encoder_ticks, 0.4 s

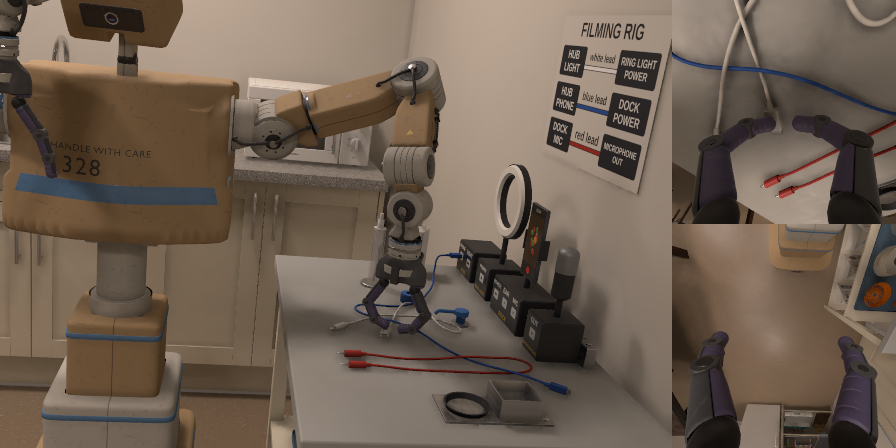R joints 149 -2 -127 75 -73 65 67, 392 -120 297, 0 0 -100, 0 100 0, 126, tips 0 -74 146, 0 74 147. L joints -17 117 -13 117 -50 10 -2, 254 518 11, -1 0 -100, 55 84 0, 17, tips 0 17 130, 0 -16 131. Torso joints 493. Base. Camera 1444 198 533, -95 15 -26, 13 99 11
3740,2021,598,2898,1214,2786,2806,126,0,-74,146,0,74,147,1853,3383,1902,3374,1480,2158,2029,17,0,17,130,0,-16,131,493,0,0,2048

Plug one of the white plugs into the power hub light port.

3740,2021,598,2899,1213,2785,2806,126,0,-74,146,0,74,147,1846,3381,1905,3368,1482,2157,2025,17,0,17,130,0,-16,130,493,0,0,2048
